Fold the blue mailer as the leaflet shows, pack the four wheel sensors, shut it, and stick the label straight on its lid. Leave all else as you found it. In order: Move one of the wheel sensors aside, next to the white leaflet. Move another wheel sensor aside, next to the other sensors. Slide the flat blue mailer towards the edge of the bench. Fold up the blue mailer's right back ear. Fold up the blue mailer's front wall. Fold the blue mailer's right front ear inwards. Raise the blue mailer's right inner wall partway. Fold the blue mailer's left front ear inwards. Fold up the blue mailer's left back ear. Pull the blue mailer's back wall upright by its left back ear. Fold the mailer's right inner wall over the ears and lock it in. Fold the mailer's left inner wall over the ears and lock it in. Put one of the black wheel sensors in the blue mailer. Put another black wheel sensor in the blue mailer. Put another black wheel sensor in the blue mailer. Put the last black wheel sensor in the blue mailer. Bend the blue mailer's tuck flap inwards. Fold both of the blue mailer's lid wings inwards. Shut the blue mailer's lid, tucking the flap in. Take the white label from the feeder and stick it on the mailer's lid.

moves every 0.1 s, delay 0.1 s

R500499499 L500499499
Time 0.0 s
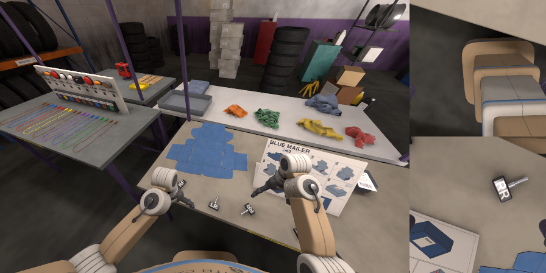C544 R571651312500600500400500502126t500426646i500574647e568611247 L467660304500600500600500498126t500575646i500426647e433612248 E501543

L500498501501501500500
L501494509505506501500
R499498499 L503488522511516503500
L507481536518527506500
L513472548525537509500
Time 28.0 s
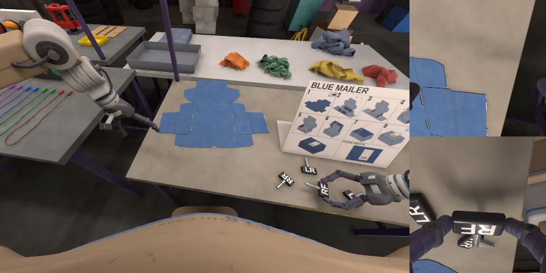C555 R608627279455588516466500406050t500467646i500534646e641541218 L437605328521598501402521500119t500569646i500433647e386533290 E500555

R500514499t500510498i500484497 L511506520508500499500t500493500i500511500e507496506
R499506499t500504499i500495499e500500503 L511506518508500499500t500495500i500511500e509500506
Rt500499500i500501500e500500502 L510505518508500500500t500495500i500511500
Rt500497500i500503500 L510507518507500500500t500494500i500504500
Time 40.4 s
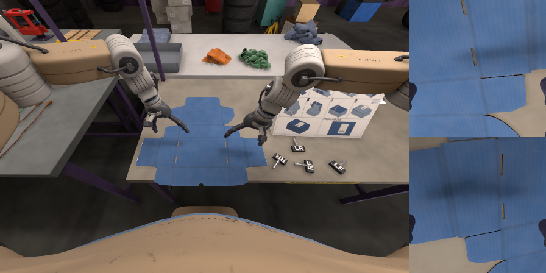C556 R539616325481598503403481514126t500425646i500573647e597533298 L463616336519598497403519514126t500574646i500427647e413532301 E500555

R500501503500499500500t500512500i500488500 L513500494502498503500t500488500i500511500
R500503507t500511500i500489500 L524501490503495505500i500511499e522498504
R501504508500499500500t500509499i500490499 L530501488503494506500t500491499i500510499e531494503
R501504508500498500500t500506500i500489500 L531501488503494506500t500494499i500510499e534495503
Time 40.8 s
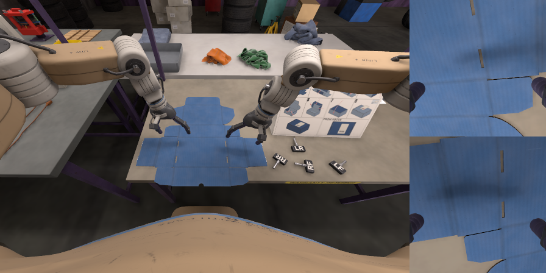C556 R539617327481598502403481513109t500436647i500562647e596533299 L468616335515599500402515512110t500564647i500437647e418532302 E500555

R501504508501498500500t500505500i500489500 L531502489503495506500t500494500i500505500e537493502
R500504509501498500500t500506500i500488500 L529503489503495506500t500496500i500501500e539496500
R500503510t500507499i500489496 L528503489503495505500t500496502i500514501e538498498
R499504509500499501500t500508500i500488492 L523507490502496504500t500499500i500502500e533503497
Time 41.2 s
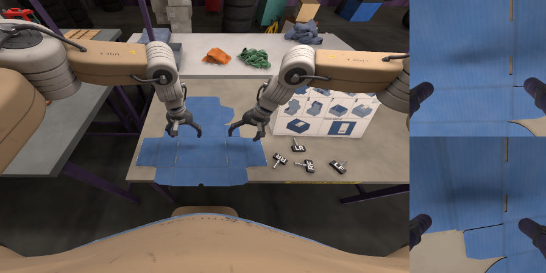C556 R539619331481598502402481511088t500444646i500549647e594534300 L481617331506600505400506504094t500556646i500445646e433529303 E500555

R499504508500498500500t500508500i500486485 L512514494502498502500i500503500e520507498
R500504508500498500500t500508498i500488488 L503521498501499501500t500499499i500495500e511514500
R499503509t500508494i500497493 L499524499
R499504509501499500500t500508491i500498497 L499525498
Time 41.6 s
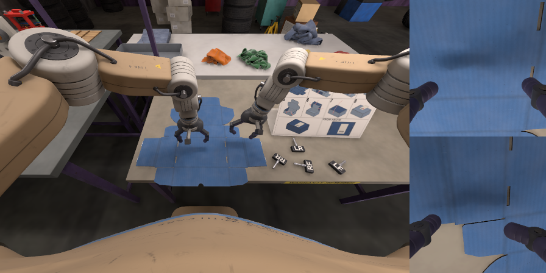C556 R539621335480598501402480508060t500455646i500532633e591535301 L487624329502600507400502500088t500554646i500450647e442532302 E500555

R500503509501498500500t500511488i500498499 L499520498
R500504508t500511489i500497499 L499516499
R500504509500498500500t500506498i500497499 L499509499
R499503509t500499504i500492497
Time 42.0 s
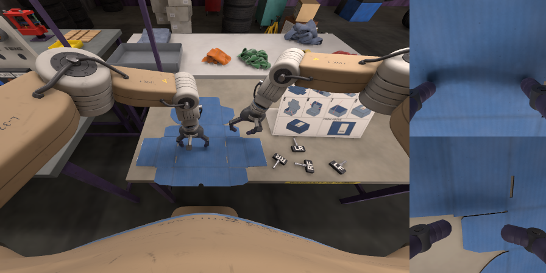C556 R539623339480598501402480506044t500468633i500529631e588536301 L487633329501600507400501500089t500553646i500447647e443538302 E500555

R499503509501499500500t500497501i500499500
R500504509501498500500t500501496 Li500499500
R500504509t500503495
R499504508500499500500t500503497i500502501
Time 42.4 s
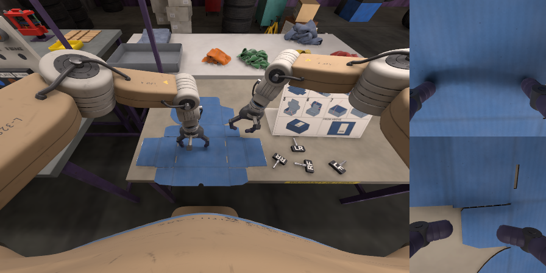C555 R539626344480598501402480503041t500468633i500526630e584538303 L487633329501600507400501500090t500554646i500447647e444539302 E500555

R499504508500498500500i500496499
R500504509i500501500 Li500499500
R500504509500499500500
R500503508501499500500
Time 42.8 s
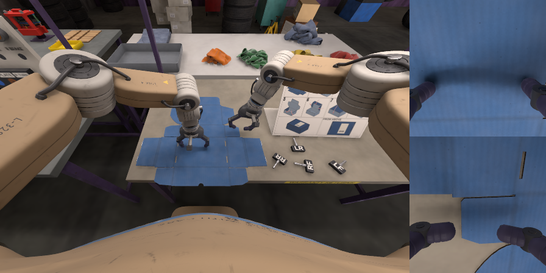C555 R539628348479598500402479501038t500471630i500526630e579539303 L487633329501600507400501500090t500554646i500447647e444539302 E500555

R499501504501499500500
R499499500
Lt500499501
hold
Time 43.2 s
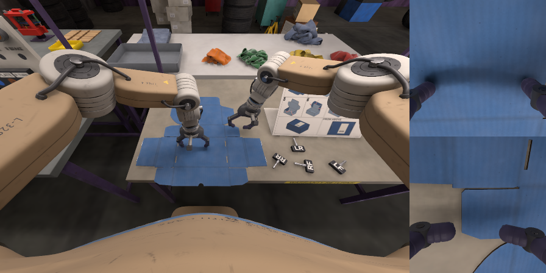C555 R539629351479598500402479500040t500471630i500528630e575540304 L487633329501600507400501500090t500554646i500447646e444539302 E500555

R499500498
R498507498 L499505499
R498514498 L498507499
R497517499
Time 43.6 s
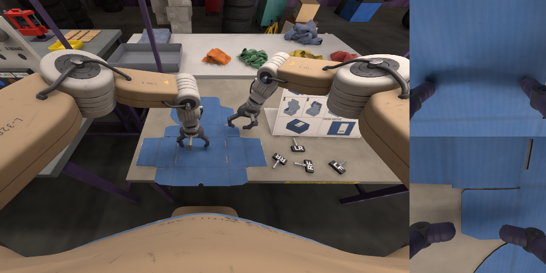C555 R539631351479598500402479500040t500471630i500528630e575541304 L487633329501600507400501500090t500554646i500447646e444539302 E500555

R497515500
R498509499
R497502499
R491499499
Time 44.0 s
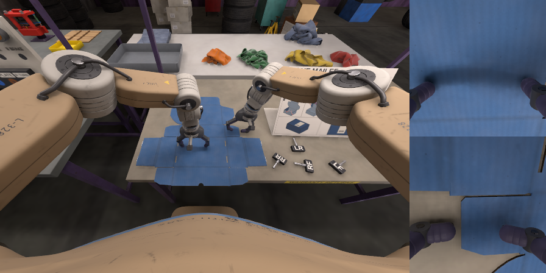C555 R538637351479598500402479500040t500471630i500528630e571546304 L487634329500600507400500500090t500554646i500447646e444539302 E500555

R486499498
R490499498t500500501 Li500499501
R493498498
R495495498t500505500
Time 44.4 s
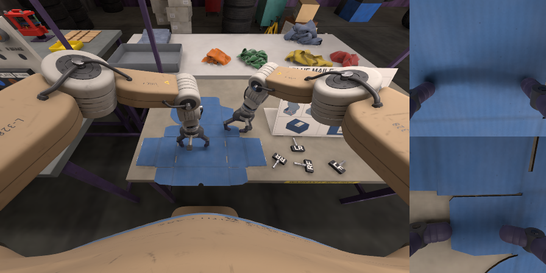C555 R536637351480598500402480500043t500468630i500528630e568546304 L487634329500600507400500500090t500554646i500447646e444539302 E500555

R495490498t500506500
R494484498502500501500t500508499
R491479498503500501500t500509498 Lt500499500
R487477497505499501500t500510497 Li500499501
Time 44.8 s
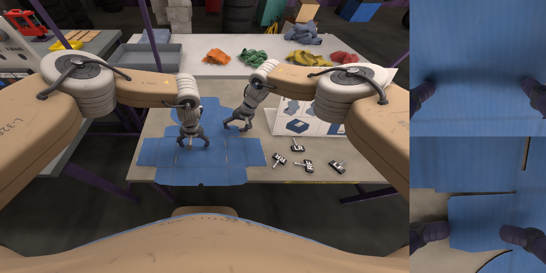C555 R535634351480598501402480500045t500466632i500528630e570544304 L487633329501600507400501500090t500554646i500447646e444539302 E500555

R483478497506499501500 L499507498
R479478497507500501500t500511496 Lt500498501
R475482496507500501500t500511497 Lt500497501i500498501
R472487496506500501500 Li500497501
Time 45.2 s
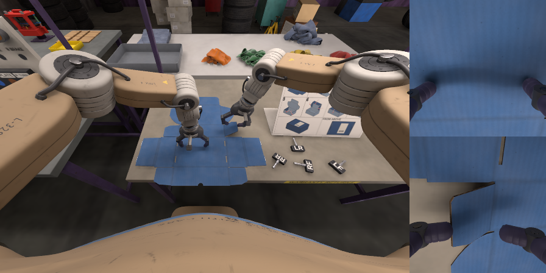C555 R530624351480598510402480498041t500470629i500528630e575538304 L487634329501600507400501500090t500555646i500448647e443539302 E500555

R471491497505500501500 Lt500496501
R473493499505500501500t500496502
R474497499504500501500t500494502
R477503499503499504500t500494501e490503500
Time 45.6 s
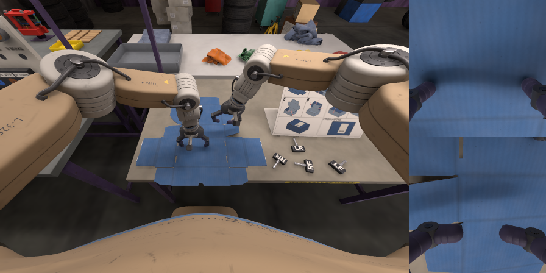C555 R519620351479596518402480496033t500478628i500528630e572537304 L487633329501600507400501500090t500554646i500447647e444539302 E500555

R479508499504499507500t500497501 Lt500496501
R482512499504498508500
R484515499504498508500
R487516499503498507500
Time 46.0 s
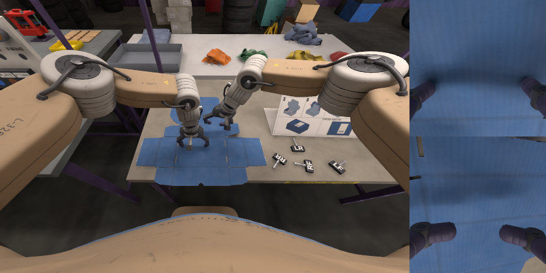C555 R510624351472593522404472493039t500472630i500528630e571540304 L487634329501600507400501500090t500554646i500447647e444539302 E500555

R489516499502499505500 Li500497500
R490515499
R491513499501500501500
R495507499
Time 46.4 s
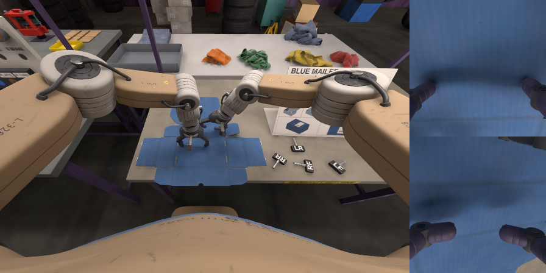C555 R505631351465591524406466491039t500472630i500528630e570547304 L487634329501600507400501500090t500554646i500447647e444539302 E500555

R500499499 Lt500496501
R507487499500500500500
R514478499499501498500
R521478500497502494500 Lt500496501
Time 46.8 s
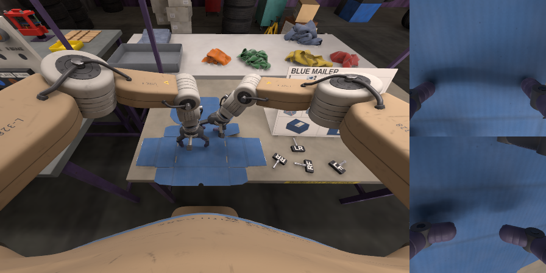C555 R505631351464590524407466491039t500472630i500528630e571547304 L487634329501600507400501500090t500554646i500447646e445539302 E500555

R524481500496502490500
R527483500495502490500
R528482500495501492500 Lt500495500
R527474499496501496500
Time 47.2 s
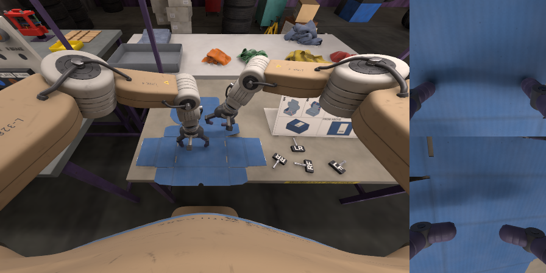C555 R515623351475595521403476495039t500472630i500528630e572539304 L487634329501600507400501500090t500554646i500447646e445539302 E500555

R525469494498498498500t500497500i500503500
R525473478502489496500e532476495
R524483461505481494500
R521489450506477493500 Lt500495501i500498501
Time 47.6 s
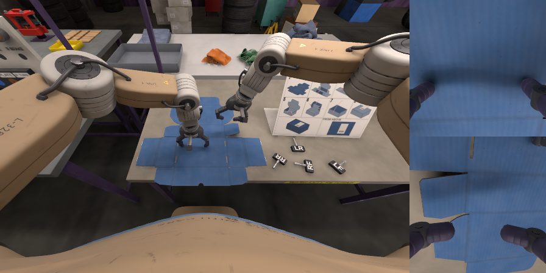C555 R526612348479596518402481489043t500470630i500530630e581531303 L487634329501600507400501500090t500554646i500447646e444539302 E500555

R516492446507476493500
R510496444507475493500
R505500443507474493500
R499503443507473493500 Lt500495502
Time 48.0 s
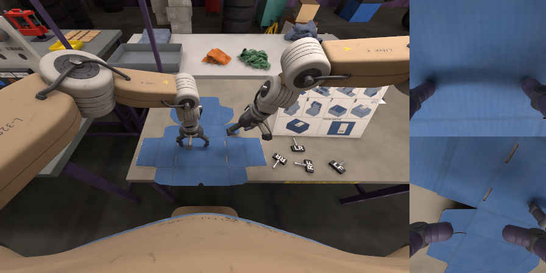C555 R533609326482596522410493456045t500469630i500531630e595526299 L487633329501600507400501500090t500554646i500447646e444539302 E500555

R493507445507474492500e482495506
R487512446508472492500e462491510
R482517451508471492500e445496512
R477524457509469491500e428503510 Lt500494501
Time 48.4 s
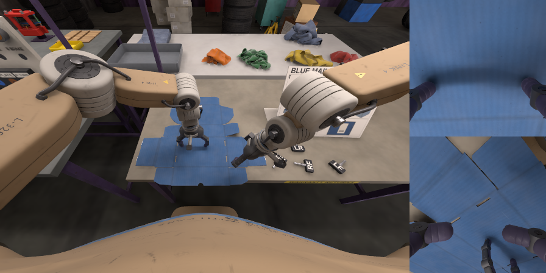C555 R531612304483595527435510425045t500469630i500531630e587523301 L487633330501600507400501500090t500554647i500447647e444539303 E500555

R472531464509468491500e420513504
R469535480509468491500 Lt500494500
R470535492509470492500
R482522498506482495500
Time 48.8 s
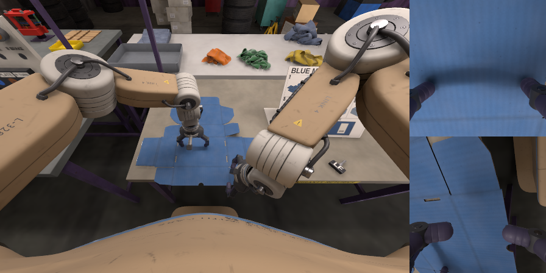C555 R521624290482593532477527407045t500469630i500531630e558529303 L487633330501600507400501500090t500553647i500446647e445539303 E500555

R494507499
hold
hold
Lt500496500i500499500
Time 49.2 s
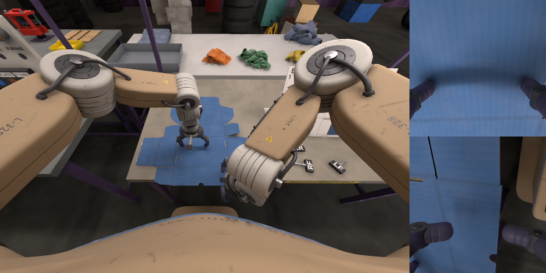C555 R516630289481592534493533406045t500469630i500531630e553535303 L487633330501600507400501500090t500553646i500446647e444539303 E500555

hold
Lt500496501
R501500500
Li500499501
hold
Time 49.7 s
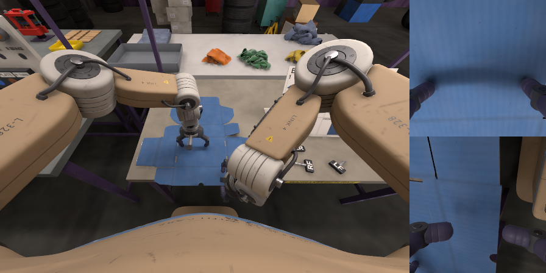C555 R516630289480592534493533406045t500469630i500531630e553535303 L487633330501600507400501500090t500554646i500447646e445539303 E500555

hold
R514482504493513504500t500499501 Lt500495501i500499501
R528467511486527508500t500501500i500496499 L500508498
R534465521483532510500t500503499i500497500
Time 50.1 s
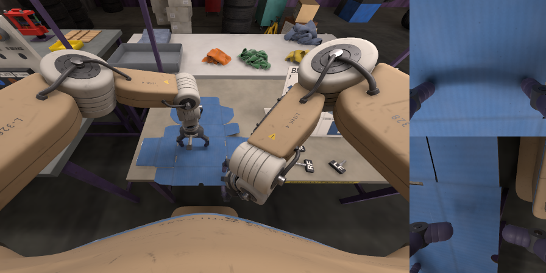C555 R519628290481593531485529405045t500469630i500531630e558533304 L487633330501600507400501500090t500553646i500446647e445539303 E500555

R533471531483532510500t500501499i500496499 Li500500501
R530478540484530510500t500502500i500500501e582488480
R527484544485527509500i500500501
R523490548486526508500
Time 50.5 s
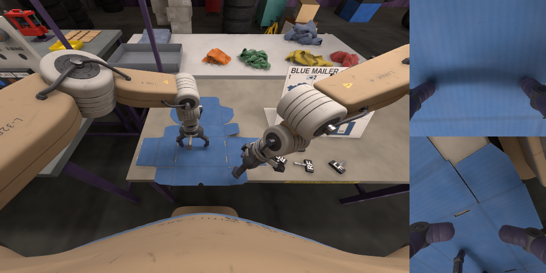C555 R532616302479596517442502419040t500470630i500527630e593524300 L487633330501600507400501500090t500554646i500447647e444539303 E500555

R519496550486526508500
R515502552487526508500
R512506552487525508500
R506511551488524507500
